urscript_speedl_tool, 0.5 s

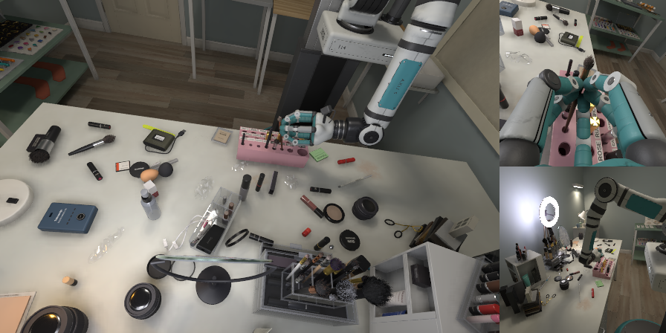R 183 499 537, -95 26 19, 31 59 74, 7, tips 0 -13 144, 13 -3 145, 5 7 143, -6 12 144, -12 -5 145. Base. Camera 661, 12 80 59, 99 -14 0

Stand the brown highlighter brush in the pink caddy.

speedl(in_tool([-0.010, 0.006, -0.003, 0.00, 0.00, 0.00]), a=5)
rq_move(255)
set_thumb([0.000, 0.000, 0.000])
set_index([0.000, 0.000, 0.000])
set_middle([0.000, 0.000, 0.000])
set_ring([0.000, 0.000, 0.000])
set_little([0.000, 0.000, 0.000])
set_base([0.000, 0.000, 0.000])
